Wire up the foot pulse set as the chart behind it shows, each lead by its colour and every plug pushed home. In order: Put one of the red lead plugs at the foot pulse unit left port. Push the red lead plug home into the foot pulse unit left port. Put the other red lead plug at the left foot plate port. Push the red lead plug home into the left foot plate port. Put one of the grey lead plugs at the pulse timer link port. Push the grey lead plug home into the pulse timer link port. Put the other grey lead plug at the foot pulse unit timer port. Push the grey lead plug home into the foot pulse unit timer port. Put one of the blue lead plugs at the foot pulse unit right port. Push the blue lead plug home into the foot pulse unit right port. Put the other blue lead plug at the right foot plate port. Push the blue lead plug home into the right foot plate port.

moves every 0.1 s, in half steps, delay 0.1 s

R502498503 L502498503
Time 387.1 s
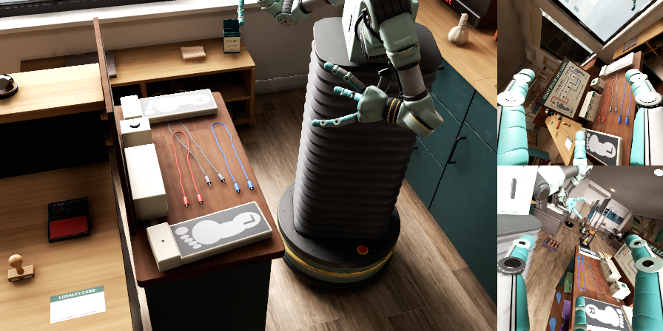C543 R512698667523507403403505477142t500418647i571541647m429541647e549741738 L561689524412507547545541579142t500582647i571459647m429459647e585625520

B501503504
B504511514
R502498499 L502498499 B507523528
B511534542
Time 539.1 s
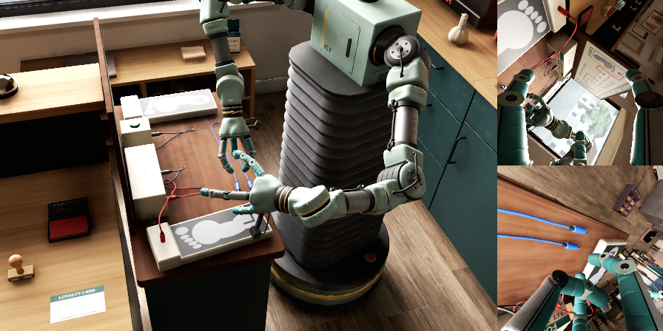C543 R504761530511581442515441421033t500528602i520511647m481512647e486660610 L500721472419528551442458431142t500582647i571459647m429459647e606721479

R501550504
R501558504501500502500
R502558503
R502550503
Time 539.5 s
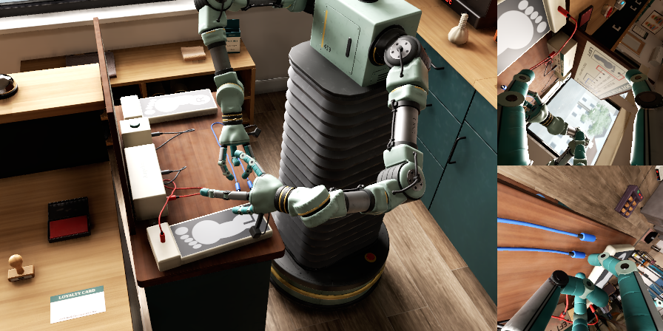C543 R504769530511581442515441420033t500528603i520511647m481512647e484667609 L500721472419528551442458431142t500582647i571459647m429459647e606721479

R502538503
R502522503
hold
hold
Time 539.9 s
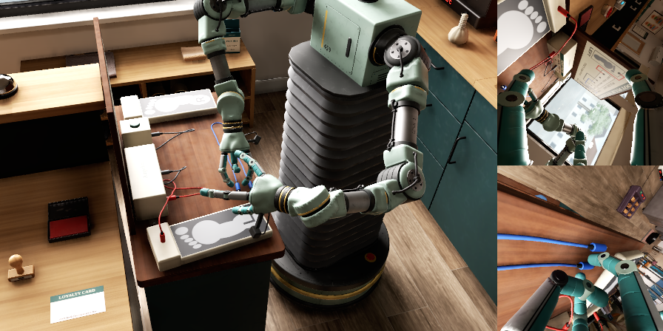C543 R504775530511581443515442420033t500528602i520511647m481512647e483674609 L500721472419528551442458431142t500582647i571459647m429459647e606721479

hold
hold
Ri491495498m509494498
Ri486492493m514491493
Ri486492493m514491493
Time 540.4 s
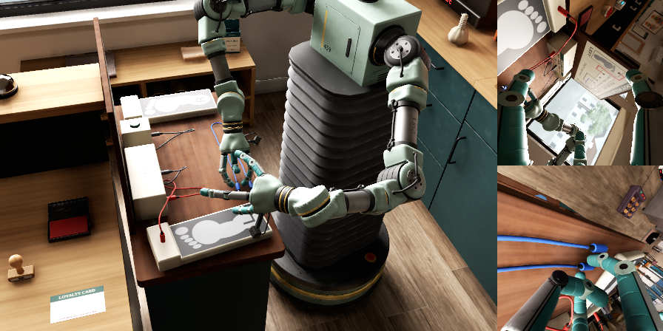C543 R504775530511581443515442420027t500528602i516509646m485509646e483675609 L500721472419528551442458431142t500582647i571459647m429459647e606721479

Ri486492491m514492491
Ri486493491m514494491
Ri486495491m515496491
R501500504t500500499
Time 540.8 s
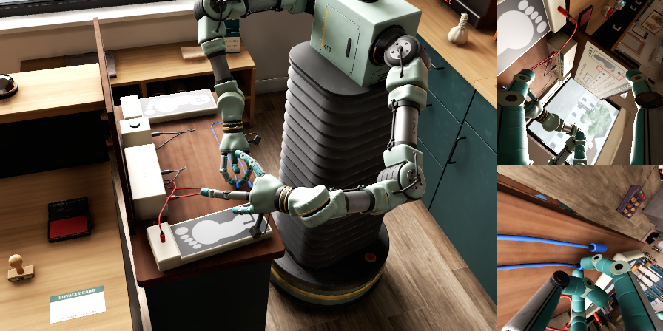C543 R504775530511581442515441420018t500528603i511503642m489502642e483675609 L500721472419528551442458431142t500582647i571459647m429459647e606721479

Rt500500497i486497492
Rt500500498
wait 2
R499480506499502498500
R495458506499506498500
R484434512496520495500e496452521
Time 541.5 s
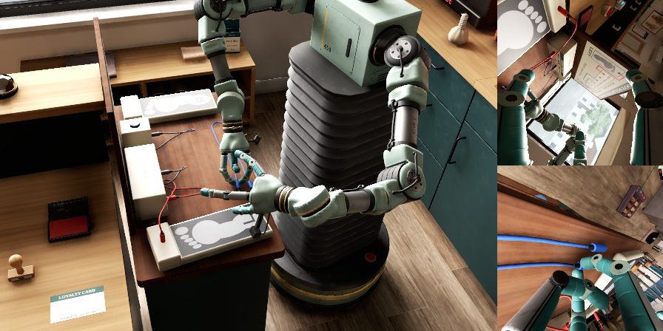C543 R504775530511581442515441420018t500528600i511503642m489502642e483675609 L500721472419528551442458431142t500582647i571459647m429459647e606721479

R473424517494534489500
R462430526492550486500
R451444531490560483500
R443462535488566481500
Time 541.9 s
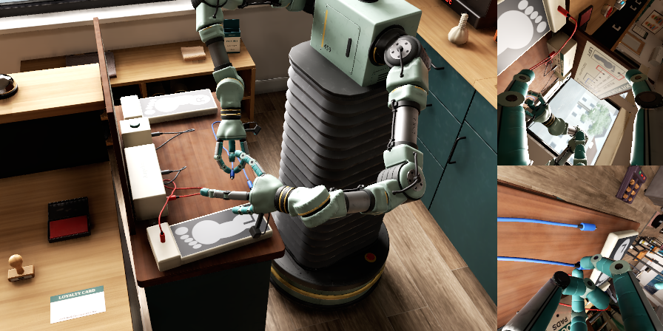C543 R499764532504579439497439421018t500528600i511503642m489502642e481668615 L500721472419528551442457431142t500582647i571459647m429459647e606721479

R439474535488568481500
R435484533488568481500
R433492535488568481500e479546556
R431498534488568481500
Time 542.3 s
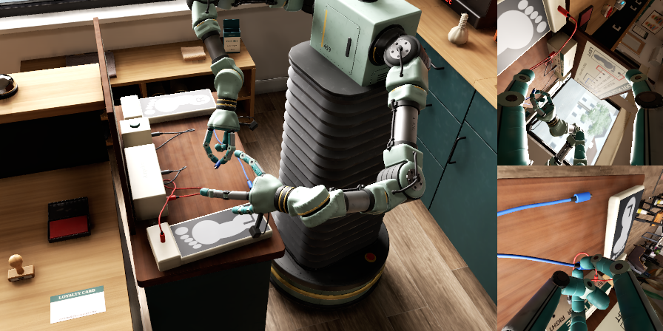C543 R489760537489576435463436432018t500528600i511503642m489502642e475674628 L500721472419528551442458431142t500582647i571459647m429459647e606721479

R428504534488568481500
R427508532488566481500
R424514532488566481500
R423518530490566483500
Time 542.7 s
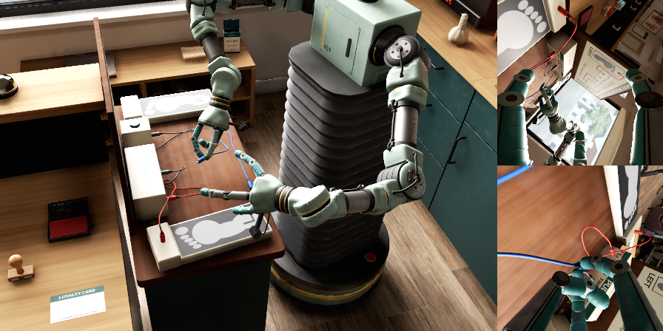C543 R478761542473574438436439454018t500528600i511503642m489502642e473681635 L500721472419528551442458431142t500582647i571459647m429459647e606721478

R420520527490566483500e498542514
R420522522490562483500e501536502
R423522517489556486500e502528496
R430520510493540490500e502520493
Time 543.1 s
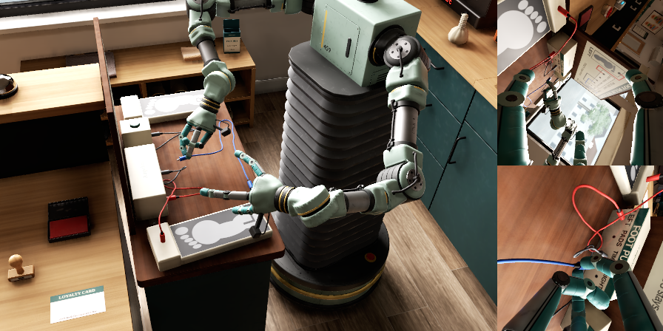C543 R464764546460574446419444483018t500528600i511503642m489502642e472688638 L500721472419528551442458431142t500582647i571459647m429459647e606721478

R441516504496526495500e503516490
R460510503
hold
hold
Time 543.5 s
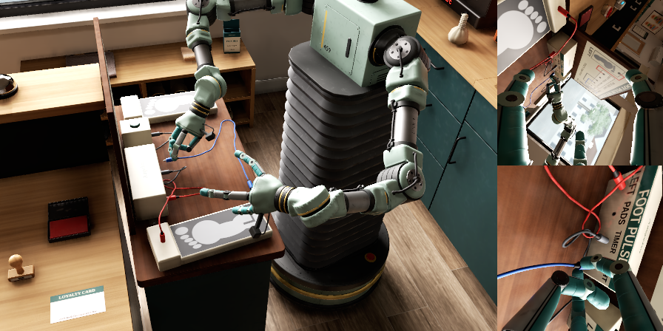C543 R455767546455574450416447496018t500528600i511503642m489502642e472690638 L500721472419528551442458431142t500582647i571459647m429459647e606721478

hold
hold
R498494501498502501500
R496492498498502504500
R492492496
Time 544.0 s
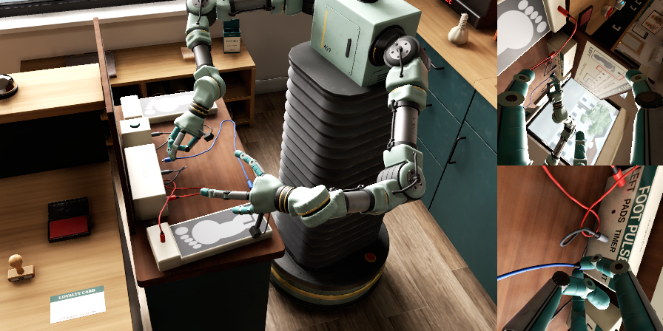C543 R455767546455574450416446497018t500528600i511503642m489502642e472691638 L500721472419528551442457431142t500582647i571459647m429459647e606721478

R489494496
R488496497
R486498498
R486498498
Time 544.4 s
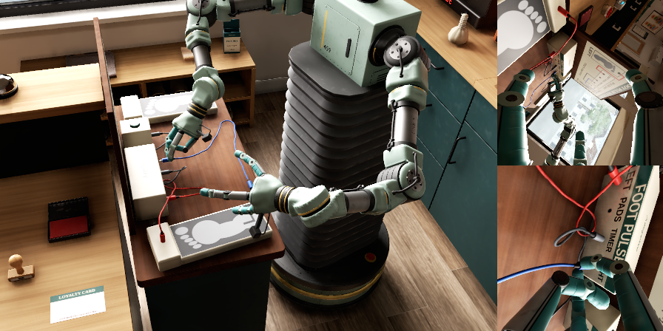C543 R453767545453573450416445498018t500528600i511503642m489502642e473691637 L500721472419528551442458431142t500582647i571459647m429459647e606721478

R484496499
R484496499
R483496498
R483496498
